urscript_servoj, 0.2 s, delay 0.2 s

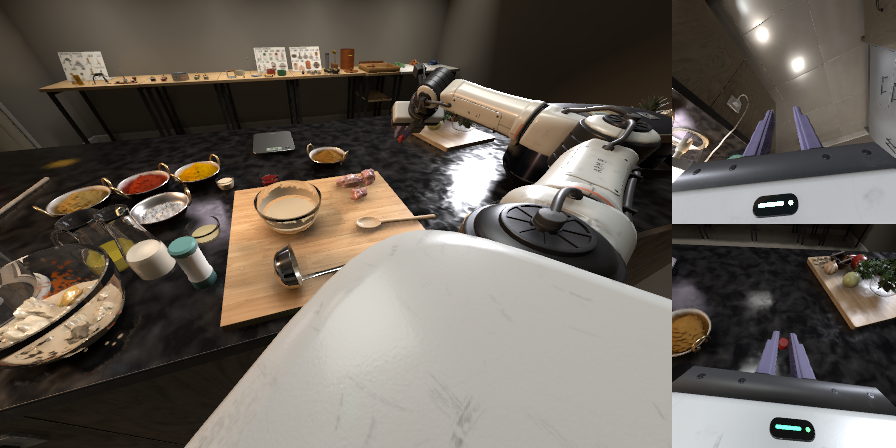R joints 86 111 -80 89 -121 58 44, 332 -829 130, 40 -64 -66, -85 -53 1, 18. L joints 110 82 -69 128 97 -115 73, 348 393 194, 29 17 -94, -49 87 1, 36. Torso joints 353. Base. Head -58 42. Camera 114 -71 408, 39 -63 -67, -85 -53 0
servoj([1.4928, 1.9361, -1.3920, 1.5619, -2.1054, 1.0134, 0.7729]) # right
rq_move(219) # right
servoj([1.9127, 1.4348, -1.2099, 2.2288, 1.6969, -2.0070, 1.2710]) # left
rq_move(184) # left
set_torso([0.353])
set_base([0.000, 0.000, 0.0000])
set_head([-1.0100, 0.7345])

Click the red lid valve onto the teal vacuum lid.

servoj([1.5216, 1.9908, -1.3304, 1.8639, -2.0686, 1.1230, 0.7999]) # right
rq_move(255) # right
set_base([0.000, 0.000, -0.0003])
set_head([-1.0072, 0.7347])
